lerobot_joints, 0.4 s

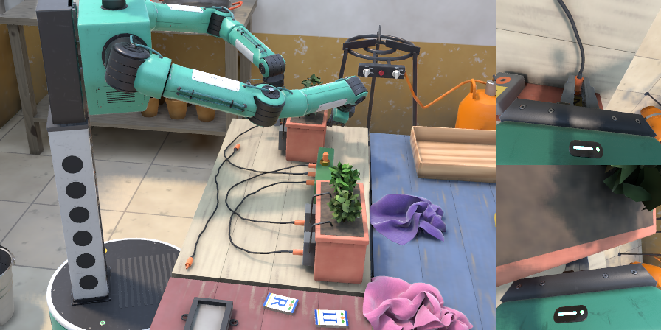R joints 72 11 -74 41 -76 76 -141, 756 -26 62, -14 56 -81, 32 80 50, 0. L joints 76 25 -93 96 71 -78 53, 585 46 48, 11 -4 -99, 36 93 0, 13. Torso joints 660. Base. Camera 49 -1987 1066, 18 85 -50, 98 -20 1
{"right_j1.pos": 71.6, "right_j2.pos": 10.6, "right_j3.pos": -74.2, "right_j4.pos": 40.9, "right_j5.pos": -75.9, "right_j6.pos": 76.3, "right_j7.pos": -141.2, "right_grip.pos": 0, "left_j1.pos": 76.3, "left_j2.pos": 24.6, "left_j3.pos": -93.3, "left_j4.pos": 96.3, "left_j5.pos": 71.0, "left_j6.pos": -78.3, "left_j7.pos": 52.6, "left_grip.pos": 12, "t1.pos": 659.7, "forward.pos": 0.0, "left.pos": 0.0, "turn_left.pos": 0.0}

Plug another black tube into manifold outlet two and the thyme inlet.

{"right_j1.pos": 71.3, "right_j2.pos": 10.8, "right_j3.pos": -74.2, "right_j4.pos": 42.1, "right_j5.pos": -75.6, "right_j6.pos": 76.5, "right_j7.pos": -140.6, "right_grip.pos": 0, "left_j1.pos": 76.2, "left_j2.pos": 24.6, "left_j3.pos": -93.1, "left_j4.pos": 95.9, "left_j5.pos": 69.8, "left_j6.pos": -77.1, "left_j7.pos": 52.5, "left_grip.pos": 0, "t1.pos": 659.6, "forward.pos": 0.0, "left.pos": 0.0, "turn_left.pos": 0.0}
